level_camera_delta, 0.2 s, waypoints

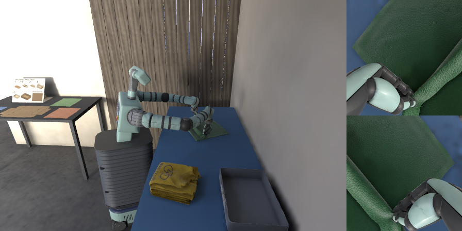R 235 813 1393, -50 85 -18, 76 53 39, 0, tips 13 29 104, 18 39 104, 3 38 105. L 163 815 1592, -50 85 -18, -83 -53 -19, 0, tips 13 -29 105, 18 -40 105, 3 -42 105. Base. Camera 848, -1 42 91, 100 2 0

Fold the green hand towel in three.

R501501501500500500500t505534482i496477486m502488492 L501501501500500500500t505462478i497522487m502512493 B500500500
